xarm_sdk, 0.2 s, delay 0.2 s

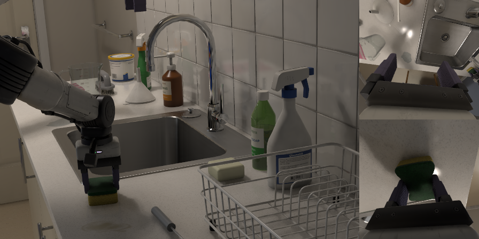R 298 -387 940, 0 0 -100, -99 17 0, 54. L 584 250 1277, 0 0 -100, 0 -100 0, 94. Base. Camera 62 -1651 1432, 31 91 -27, 94 -34 -6
right.set_servo_cartesian([298.3, -387.2, 939.8, -179.9, 0.2, -99.8])
right.set_gripper_position(493)
left.set_servo_cartesian([584.0, 250.5, 1276.8, 180.0, 0.0, 0.1])
left.set_gripper_position(850)
base.move(0.0, 0.0, 0.0)

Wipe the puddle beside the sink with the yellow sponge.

right.set_servo_cartesian([299.0, -382.1, 950.5, -179.9, 0.2, -99.8])
right.set_gripper_position(396)
left.set_servo_cartesian([583.7, 250.7, 1276.5, 180.0, 0.0, 0.1])
